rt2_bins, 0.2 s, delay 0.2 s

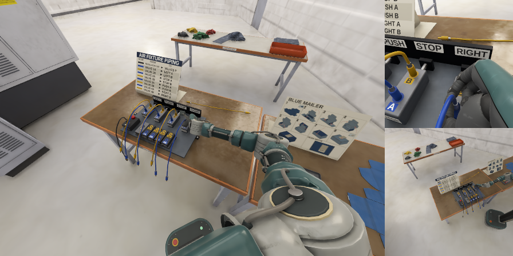R 662 -201 931, 49 43 -76, 67 -74 1, 0, tips 18 37 105, 20 47 106, 6 45 62, -10 43 56, -22 42 51. Base. Head -23 50. Camera 119 -31 1562, 59 -25 -77, -39 -92 0

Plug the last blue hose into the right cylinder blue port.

0 127 128 130 128 128 128 219 127 117 131 126 142 131 128 128 132 128 128 130 128 126 132 128 128 128 128 128
